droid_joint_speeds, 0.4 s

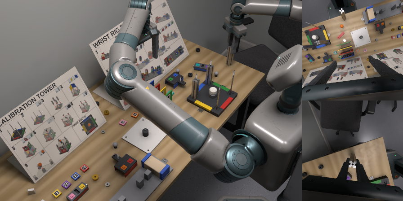R joints 109 63 -111 95 98 -85 -41, 597 -465 103, 0 0 -100, -95 32 0, 25. L joints 118 21 -99 77 115 -97 56, 648 99 311, 0 0 -100, 0 100 0, 128. Torso joints 607. Base. Camera -248 848 1275, 53 -46 -71, -68 -73 -3

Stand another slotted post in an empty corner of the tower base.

[0.14, -0.01, 0.10, 0.01, 0.09, -0.22, -0.21, 0.99, 0.00, 0.00, 0.00, 0.01, 0.00, 0.00, 0.00, 0.00, 0.000, 0.000, 0.000, 0.000]
